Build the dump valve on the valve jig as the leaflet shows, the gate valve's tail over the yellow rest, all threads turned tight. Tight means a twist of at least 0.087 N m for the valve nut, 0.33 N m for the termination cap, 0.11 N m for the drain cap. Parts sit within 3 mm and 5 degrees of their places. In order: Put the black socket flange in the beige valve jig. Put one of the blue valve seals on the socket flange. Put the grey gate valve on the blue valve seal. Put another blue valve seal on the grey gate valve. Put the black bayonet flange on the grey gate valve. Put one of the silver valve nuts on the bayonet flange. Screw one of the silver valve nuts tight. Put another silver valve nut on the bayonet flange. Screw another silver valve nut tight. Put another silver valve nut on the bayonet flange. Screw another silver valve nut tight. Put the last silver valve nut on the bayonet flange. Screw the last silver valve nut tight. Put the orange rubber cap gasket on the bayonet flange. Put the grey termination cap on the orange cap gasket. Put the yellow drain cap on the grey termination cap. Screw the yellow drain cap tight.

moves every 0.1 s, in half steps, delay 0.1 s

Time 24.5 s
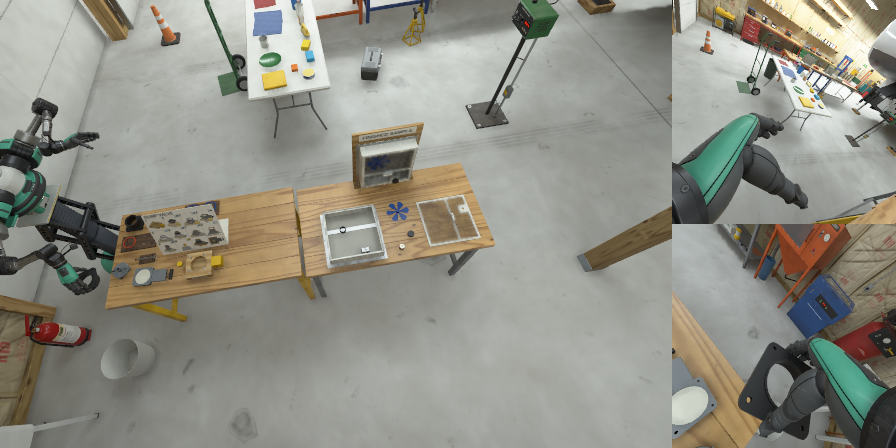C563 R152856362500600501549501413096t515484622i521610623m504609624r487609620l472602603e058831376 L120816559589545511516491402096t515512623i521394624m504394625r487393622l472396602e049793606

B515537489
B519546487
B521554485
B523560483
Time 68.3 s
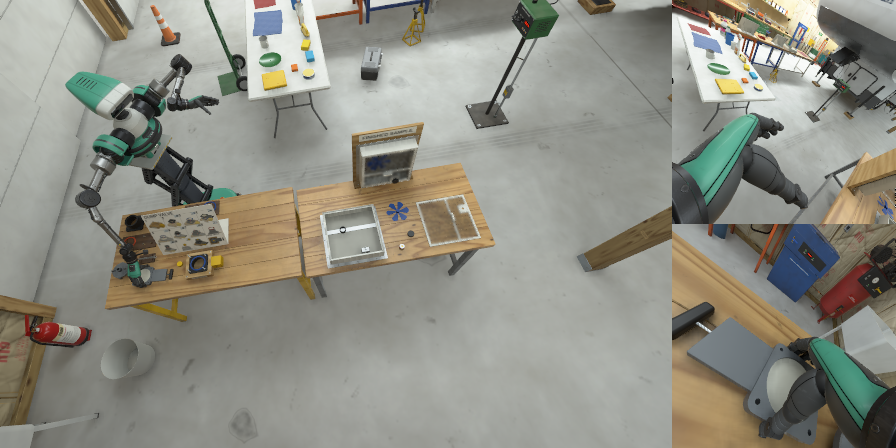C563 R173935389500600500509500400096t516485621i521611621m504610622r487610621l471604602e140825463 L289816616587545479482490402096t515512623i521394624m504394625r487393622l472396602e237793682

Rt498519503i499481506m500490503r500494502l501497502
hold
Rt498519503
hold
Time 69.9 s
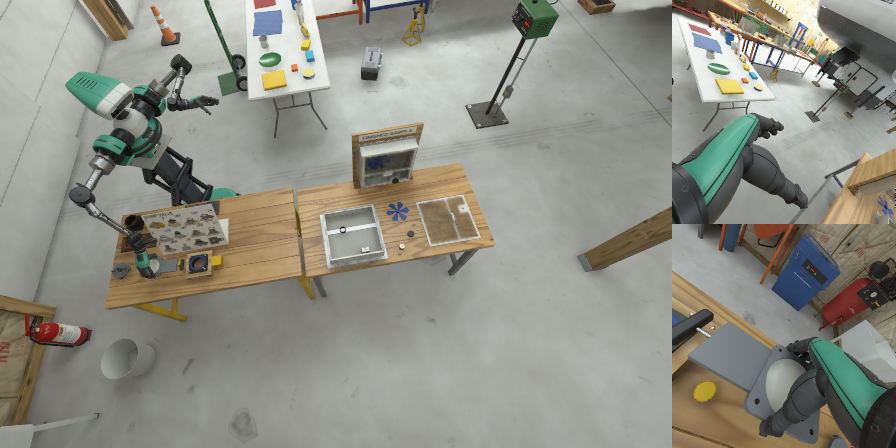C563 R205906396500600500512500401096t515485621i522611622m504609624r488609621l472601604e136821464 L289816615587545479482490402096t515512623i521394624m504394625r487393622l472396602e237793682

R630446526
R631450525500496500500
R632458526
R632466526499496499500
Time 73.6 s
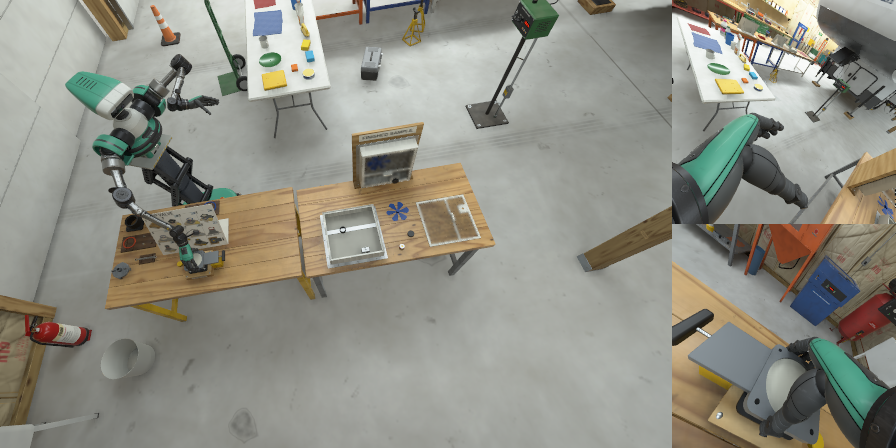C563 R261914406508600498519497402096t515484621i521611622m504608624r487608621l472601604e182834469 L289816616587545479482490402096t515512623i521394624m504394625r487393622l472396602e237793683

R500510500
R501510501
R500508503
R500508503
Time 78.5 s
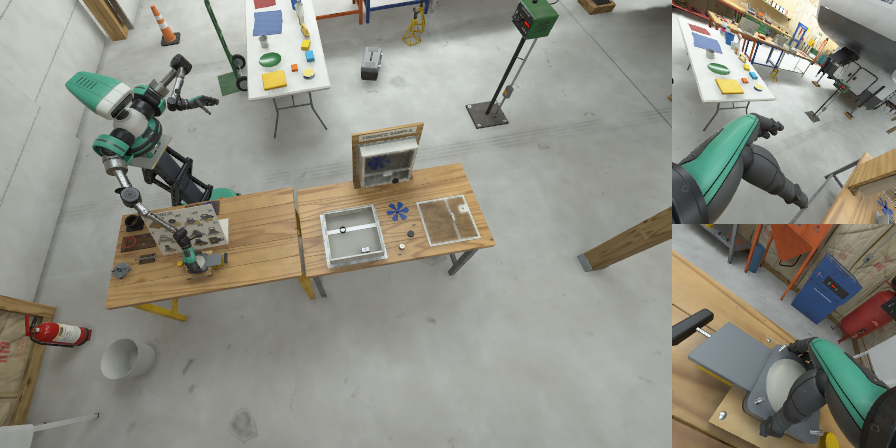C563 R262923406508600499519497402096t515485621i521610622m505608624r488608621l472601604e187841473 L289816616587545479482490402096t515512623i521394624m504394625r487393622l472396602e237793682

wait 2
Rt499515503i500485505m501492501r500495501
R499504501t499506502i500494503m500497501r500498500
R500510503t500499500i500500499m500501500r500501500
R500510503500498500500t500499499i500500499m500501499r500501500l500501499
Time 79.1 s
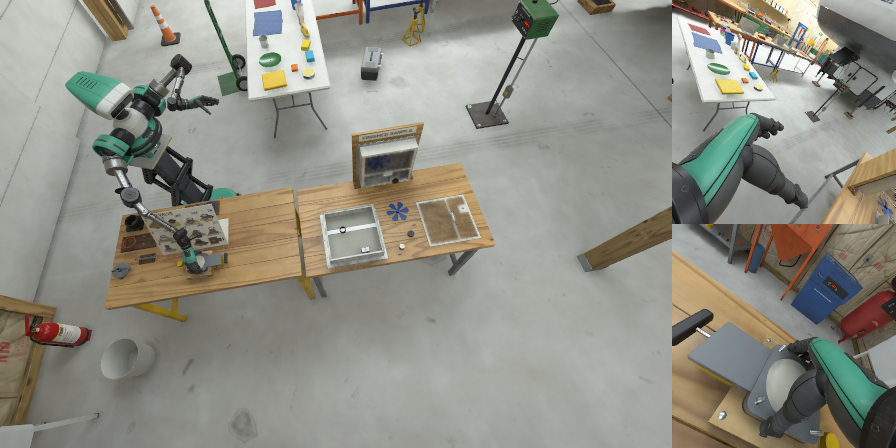C563 R262923406508600499519497402096t515484621i522612622m505609624r488609621l472601604e187841473 L289816616587545479482490402096t515512623i521394624m504394625r487393622l472396602e237793682

Rt500499499i500501499m500502499r500502499l500502499
Rt500498498i500501499m500502498r500502499l500503498
Rt499496498i500504498m500505497r500505497l500505497
Rt500492495i500508494m500508494r500506495l500512491
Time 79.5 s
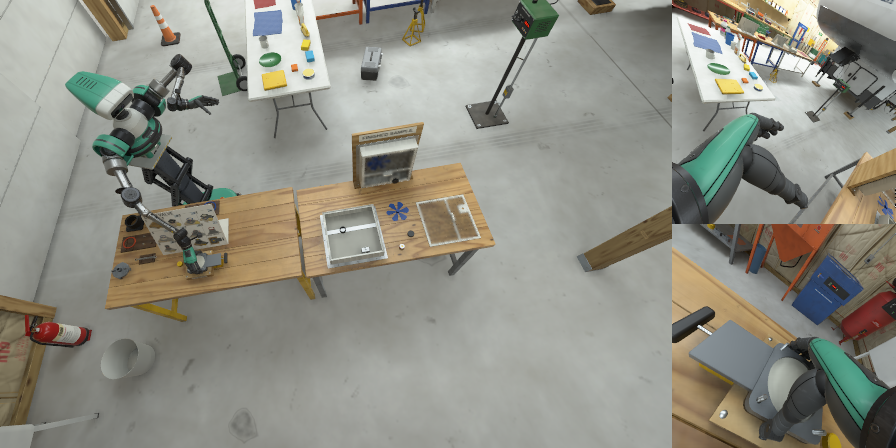C563 R262925406508600498519497402096t515481619i521614620m504612622r487612620l473603603e187841473 L289816616587545479482490402096t515512623i521394624m504394625r487393622l472396602e237793682

R499500501500500500500t502494497i500506495r500505495l500515488
Rt500497498i500503498r500506495l500511491
Rl499504496
Rt499500500i500499501l499502498
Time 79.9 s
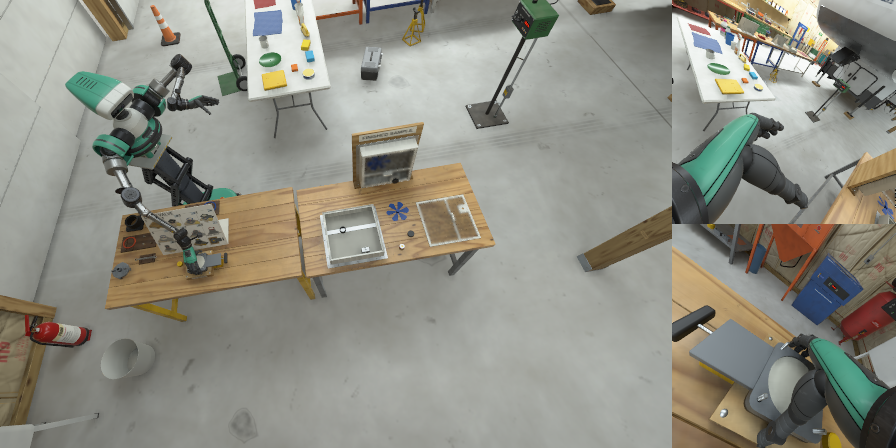C563 R262925406508600498519497402096t516475616i521620615m504619617r487619614l473614595e187841473 L289816616587545479482490402096t515512623i521394624m504394625r487393622l472396602e237793683

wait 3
R500496500
R500492500
R500482500
R500474500
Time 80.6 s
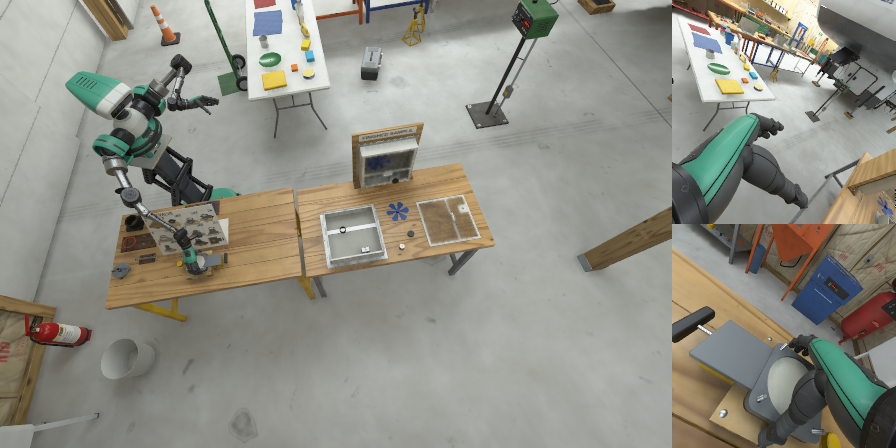C563 R261924406508600498519497402096t515475616i521619616m504619617r487620613l472614595e187841473 L289816616587545479482490402096t515512623i521394624m504394625r487393622l472396602e237793682

R500468500
R500470500
R500476500
R500484500
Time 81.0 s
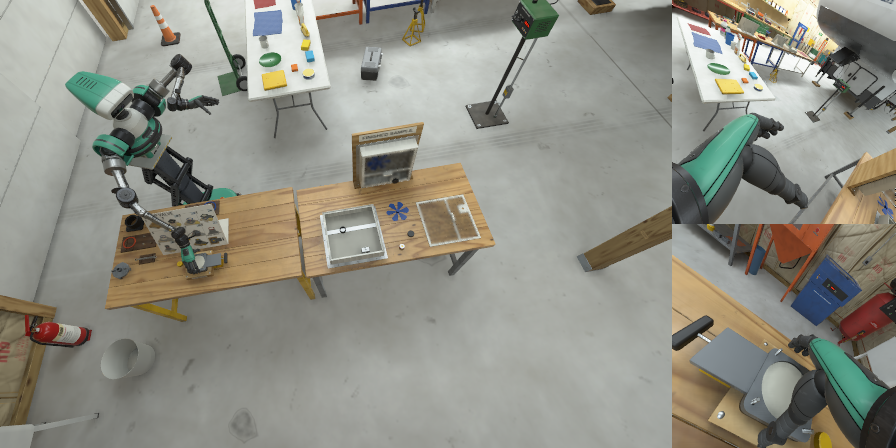C563 R262918406508600498519497402096t515475616i521619616m504619617r487620613l472614595e184838471 L289816616587545479482490402096t515512623i521394624m504394625r487393622l472396602e237793682

R500492500
hold
hold
hold
Ri500499501r500499501
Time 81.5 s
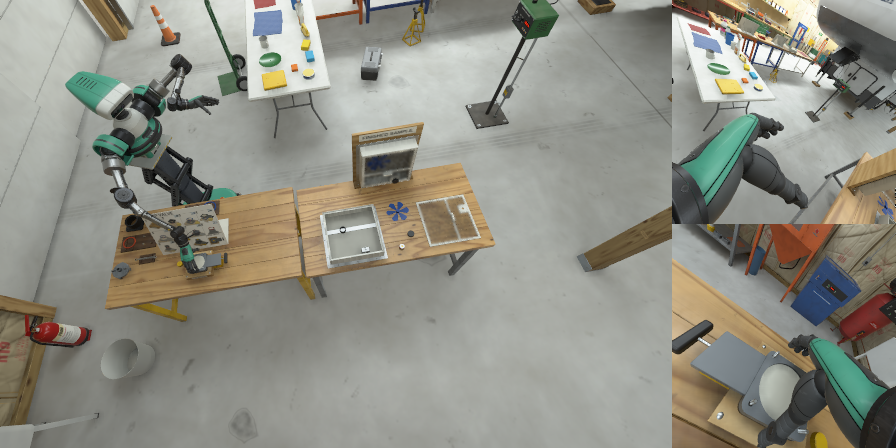C563 R262916406508600498519497402096t515475616i521619616m504619617r487620613l472614595e183837470 L289816616587545479482490402096t515512623i521394624m504394625r487393622l472396602e237793682

Rt500504503i501495504m500497502r500485504l499499501
Rt503508505i502492506m501493505r500445498l501469512
Rt501511506i502492505m502489507r502427473l505436500
Rt502510505i501490505m502490506r502439450l507430470
Rt501506503r503472456l506456456
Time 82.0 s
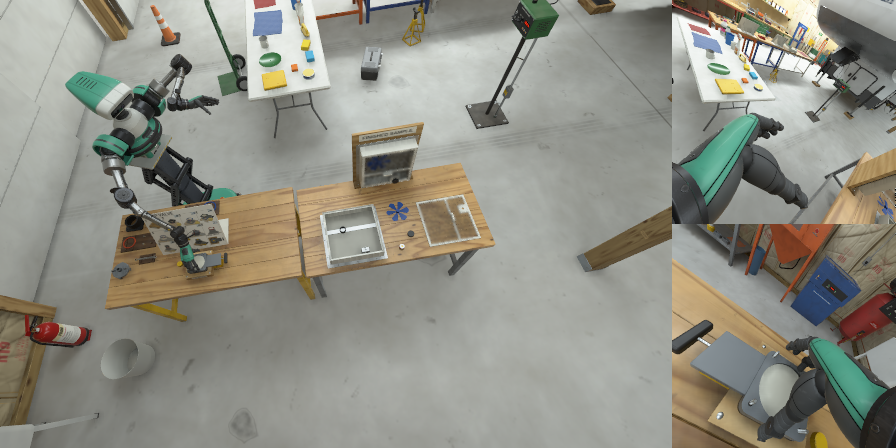C563 R262916406508600498519497402096t517483621i523611622m506611623r488555602l475566605e183837470 L289816616587545479482490402096t515512623i521394624m504394625r487393622l472396602e237793682

Rt499503502r501494480l502487466
Rr500500497l501499487
R499498501r500500498l501500497
R498488504r500500498l501500498
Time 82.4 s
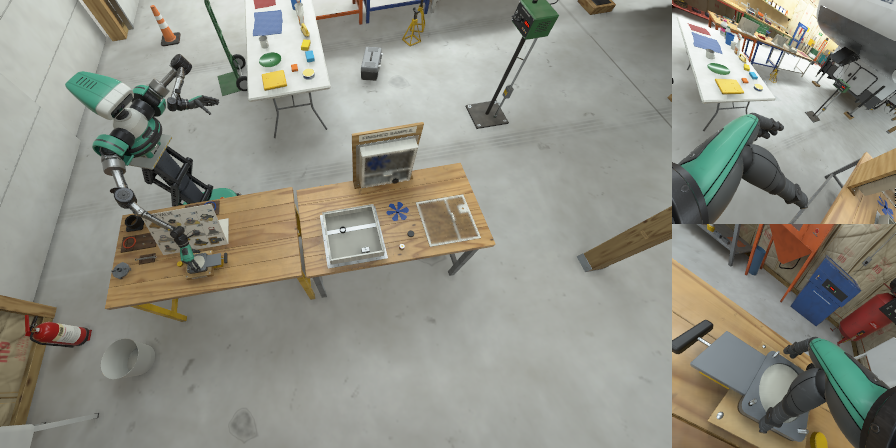C563 R262916406508600498519497402096t516488623i523606624m506607625r490541570l479539563e183836470 L289816616587545479482490402096t515512623i521394624m504394625r487393622l472396602e237793682

R500472508499500499500r500500498l500500498
R500446517497500497500r500500498
R498420527496500496500l500500498
R495396535496502493500
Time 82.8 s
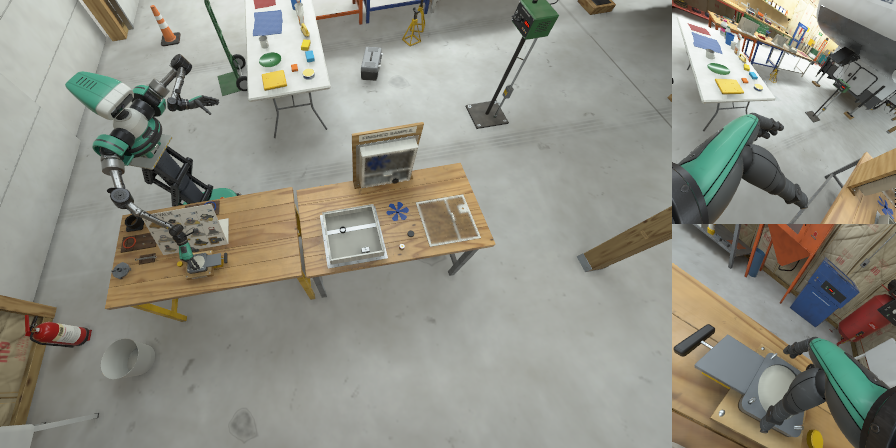C563 R262911408509600497519496402096t516488623i523605624m507607625r490540568l479539561e179833467 L289816616587545479482490402096t515512623i521394624m504394625r487393622l472396602e237793682

R495378541496502493500
R493370548493500490500e437456483
R494370552490500487500e444460487
R493376559488502484500
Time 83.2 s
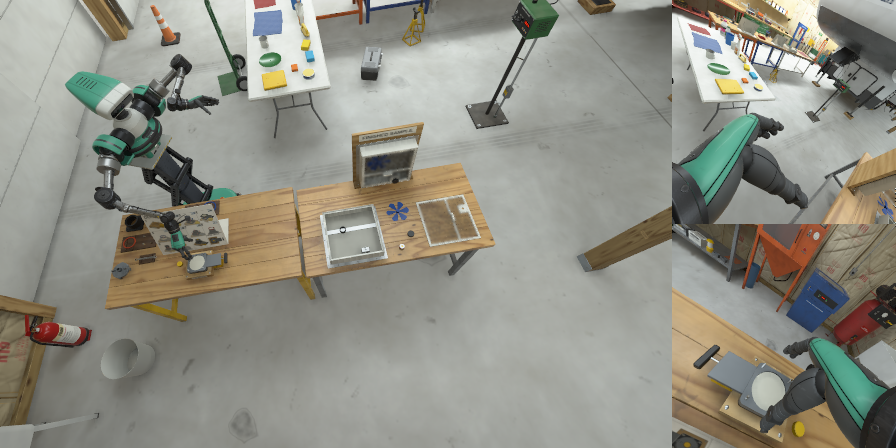C563 R260887416515599492518490402096t516488623i523605624m507607625r490540566l479539560e166825463 L289816616587545479482490402096t515512623i521394624m504394625r487393622l472396602e237793682

R493378562486504480500
R491380569484506477500
R490384573481508474500
R489390582480508470500
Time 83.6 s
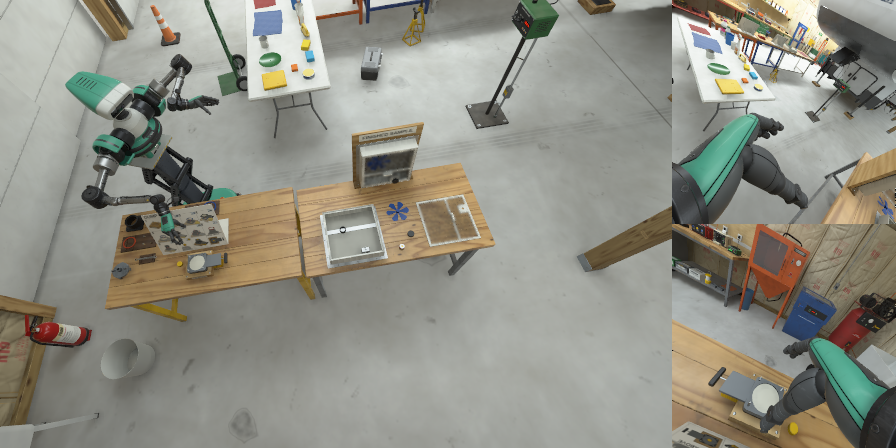C563 R259861428529594481513477404096t516488623i523605624m507607625r490540566l479539560e156820462 L289816616587545479482490402096t515512623i521394624m504394625r487393622l472396602e237793682

R491396589478510468500
R490406600480512470500
R490420609481512474500
R490440617486508483500
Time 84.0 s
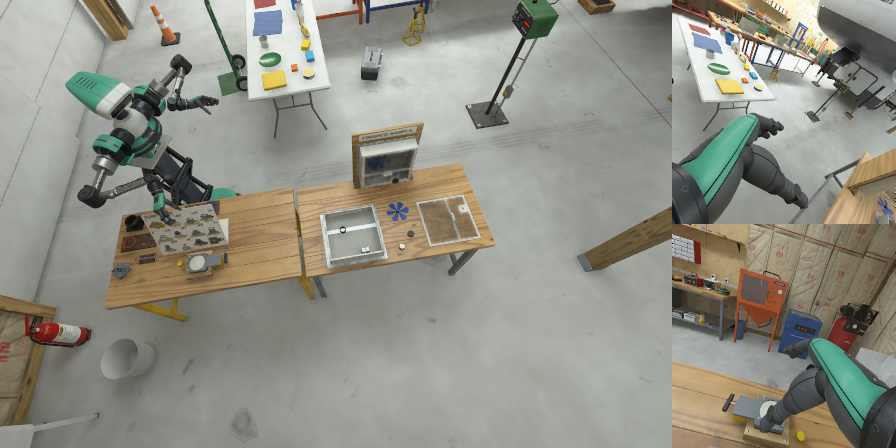C563 R257839446546581465499461408096t516488623i523605624m507607625r490540566l479539560e153818462 L289816616587545479482490402096t515512623i521394624m504394625r487393622l472396602e237793682

R491460621495506491500e562488504 Le500500500
R493484603501502501500
R495504576505498509500
R499516559507496513500e537484507 Le500500500
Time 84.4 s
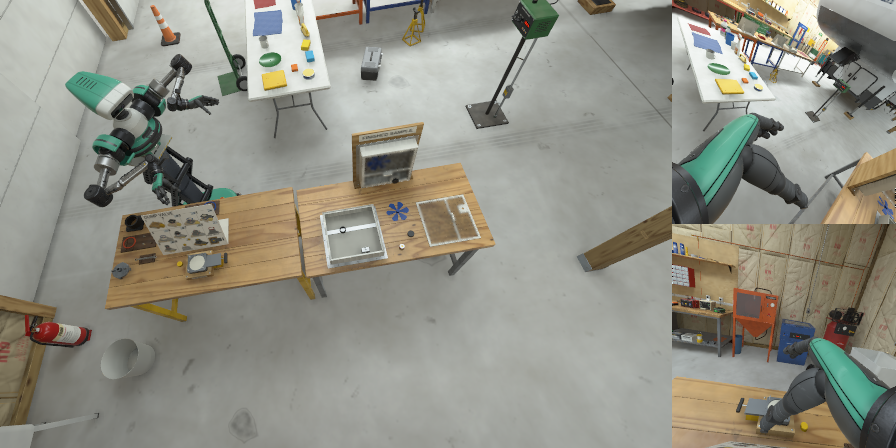C563 R255830469551575458492456411096t516488623i523605624m507607625r490540566l479539560e164817462 L289816616587545479482490402096t515512623i521394624m504394625r487393622l472396602e237793682

R497518555508494514500e531458509 Le500500500
R497528561512494519500e534446512
R497554575520492530500e541456514
R498582582527490540500e551480515
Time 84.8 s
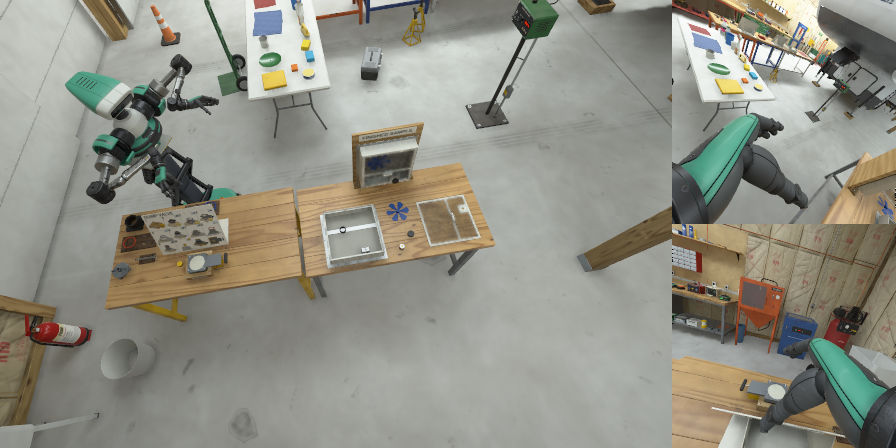C563 R254835481544582465499461408096t516488623i523605624m507607625r490540566l479539560e171810464 L289816615587545479482490402096t515512623i521394624m504394625r487393622l472396602e237793682

R498602576530490543500
R500612561529494539500
R500622550526496533500
R499626542522498529500e541534514
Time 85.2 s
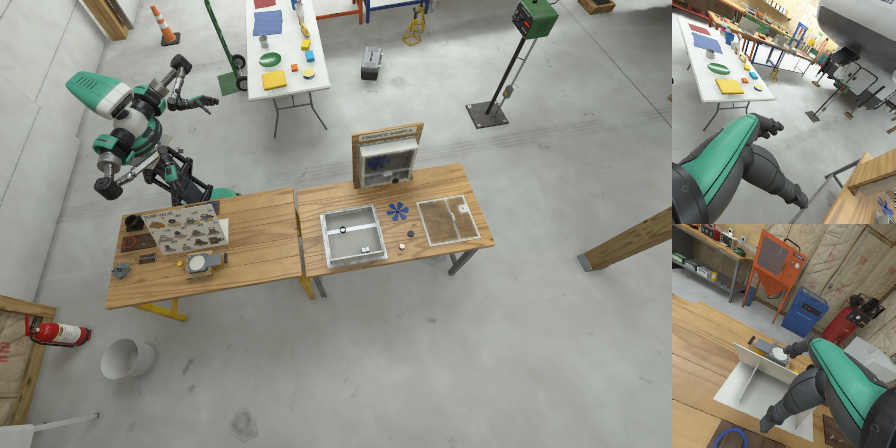C563 R253859499517597486514484402096t516488623i523605624m507607625r490540566l479539560e184812468 L289816616587545479482490402096t515512623i521394624m504394625r487393622l472396602e237793682

R498628535518498522500e538534517
R498624530512500516500e532536514
R498614521508500512500
R498588516506500506500
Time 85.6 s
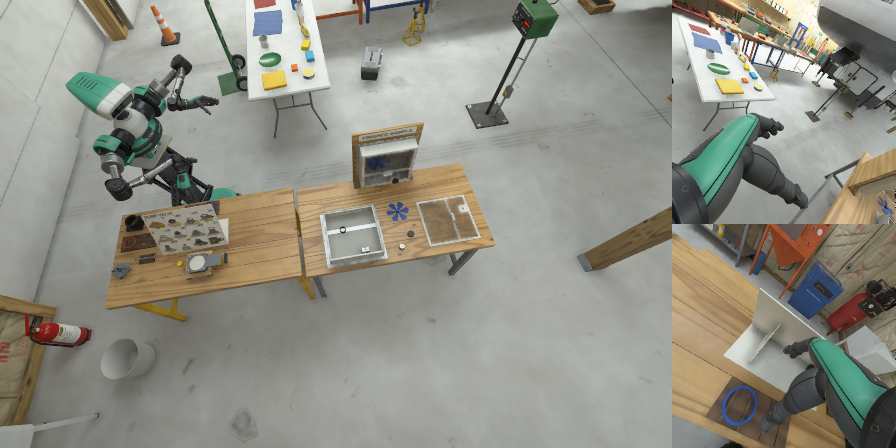C563 R252882506503600497516496401096t516488623i523605624m507607625r490540566l479539560e190817471 L289816616587545479482490402096t515512623i521394624m504394625r487393622l472396602e237794682

R498560510504500502500
R500534506
R500514503501500501500
R499502501
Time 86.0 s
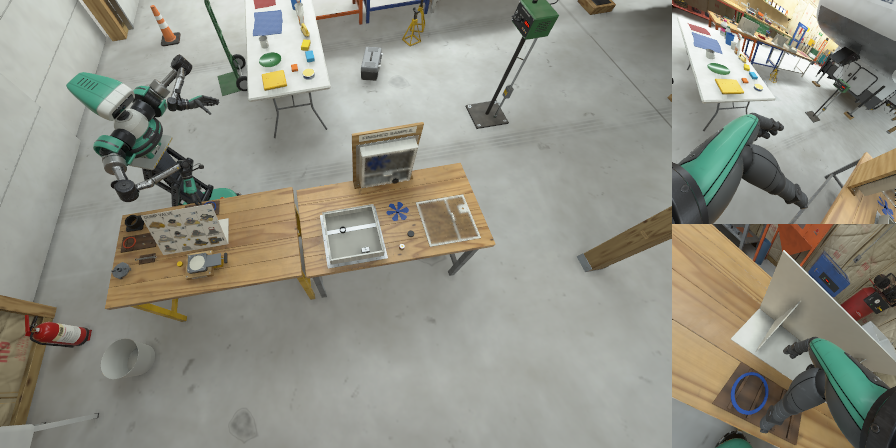C563 R252896508500600499516499401096t516488623i523605624m507607625r490540566l479539560e194823473 L289816616587545479482490402096t515512623i521394624m504394625r487393622l472396602e236794683

hold
hold
R500512500
R500528500
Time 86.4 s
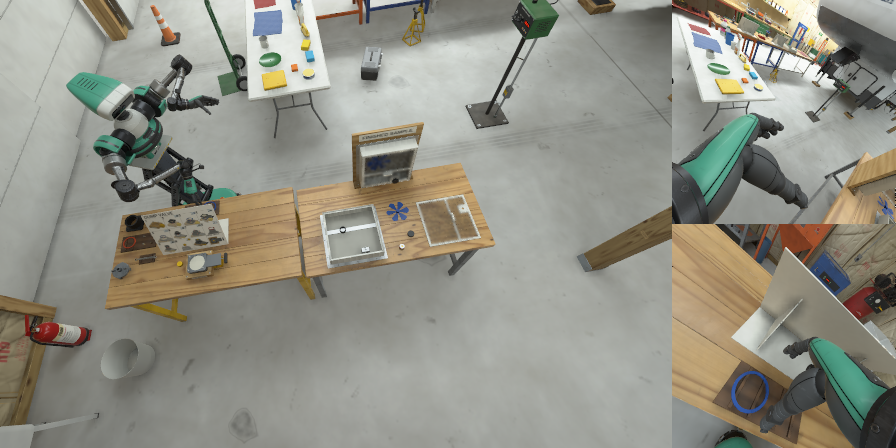C563 R252897508500600500516500401096t516488623i523605624m507607625r490540566l479539560e194824473 L289816616587545479482490402096t515512623i521394624m504394625r487393622l472396602e236794683

R499554499
R500574497
R499584499
R499582499500498497500e512530513
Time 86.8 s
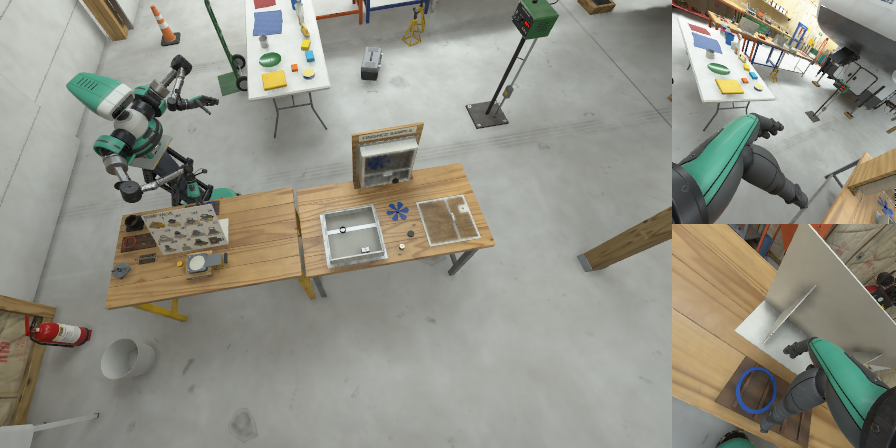C563 R252911508499600500516500401096t516488623i523605624m507607625r490540566l479539560e196830475 L289816616587545479482490402096t515512623i521394624m504394625r487393622l472396602e236794683

R499562499
R499540499
R499518499
hold
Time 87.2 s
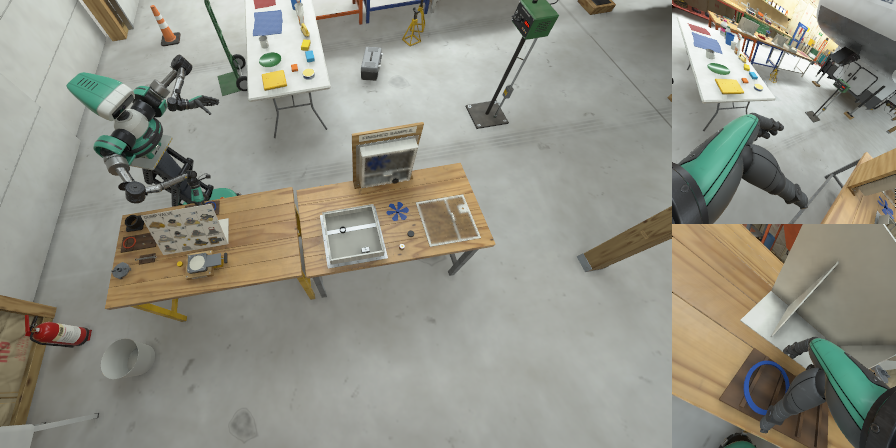C563 R251921508500600500517500401096t516488623i523605624m507607625r490540566l479539560e197833477 L289816616587545479482490402096t515512623i521394624m504394625r487393622l472396602e236794683

hold
R499506501
R500514500
R500524500
R500532500499502501500
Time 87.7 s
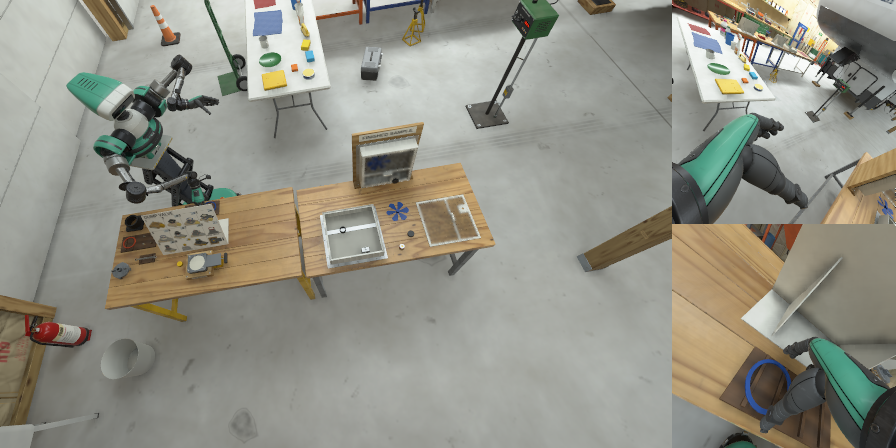C563 R251923508501600500517500401096t516488623i523605624m507607625r490540566l479539560e197835477 L289816616587545479482490402096t515512623i521394624m504394625r487393622l472396602e236794683

R500536500
R499534501
R499524501
R500514500
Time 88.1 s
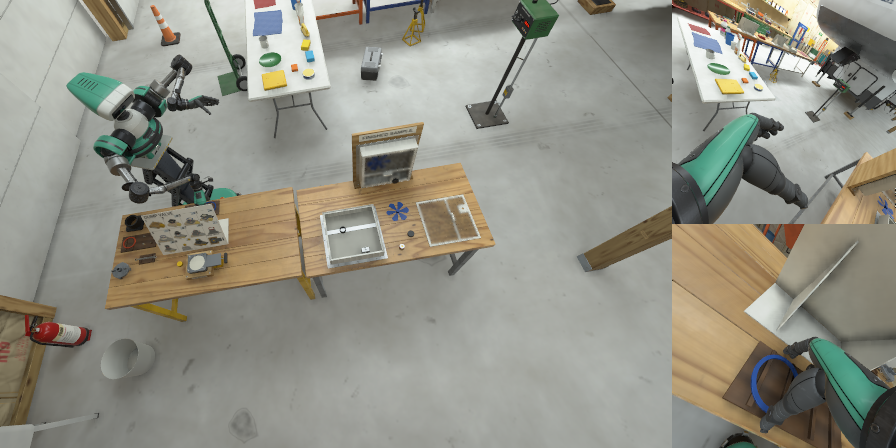C563 R251930508500600500516500401096t516488623i523605624m507607625r490540566l479539560e199838479 L289816616587545479482490402096t515512623i521394624m504394625r487393622l472396602e236794683

R500506500
R500502500
hold
hold
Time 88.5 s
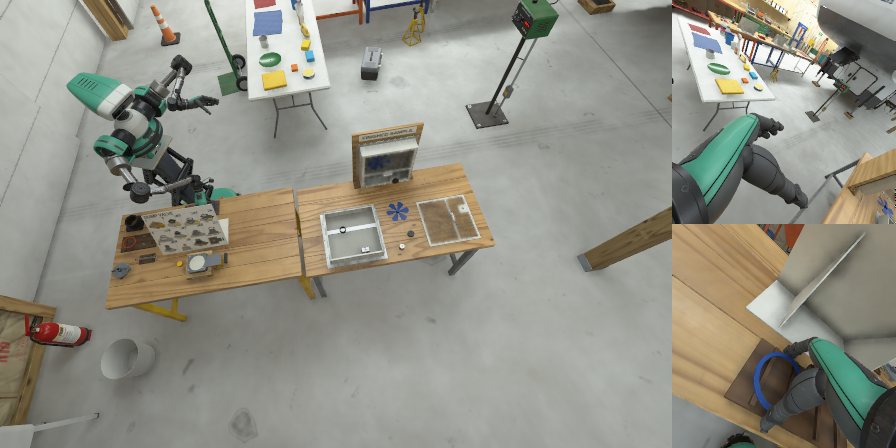C563 R251932508500600499516499401096t516488623i523605624m507607625r490540566l479539560e199839480 L289816616587545479482490402096t515512623i521394624m504394625r487393622l472396602e236794683

Rt499506501i500495501m500495500
hold
Ri500495500m500495500
Rt500503501i500499500m500499500r500500499
Rt501502502r500500498l500501498
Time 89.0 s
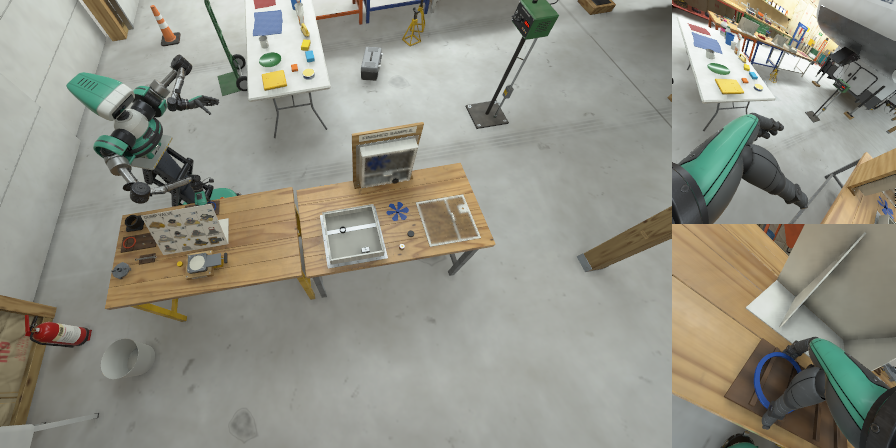C563 R251932508500600500516500401093t514493623i523600625m506602625r490540566l479539560e199839480 L289816616587545479482490402096t515512623i521394624m504394625r487393622l472396602e236794683

Rt501503502i500498501m500499501r500500497
Ri500498501m500499500l500500498
Rr500500498l500500498
Rt500501500
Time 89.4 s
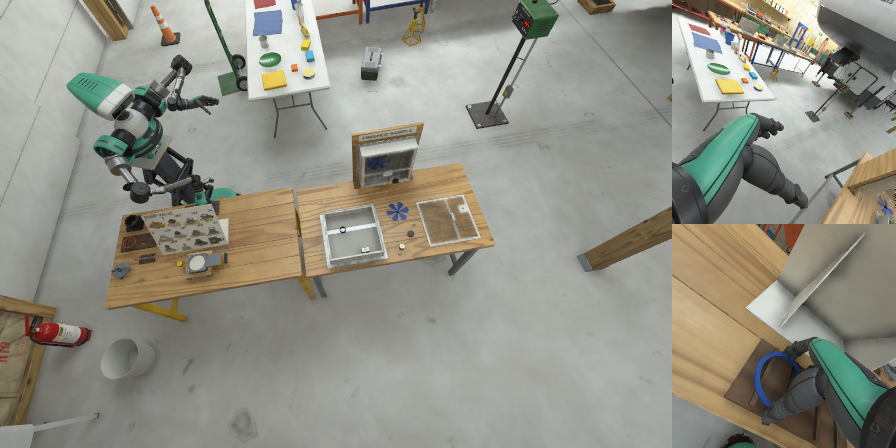C563 R251932508500600499516499401090t515495625i523600626m506601625r490540564l478539558e199839480 L289816616587545479482490402096t515512623i521394624m504394625r487393622l472396602e236794683

R500496500
R500488500
R503470500e500480494
R506448503e499470490
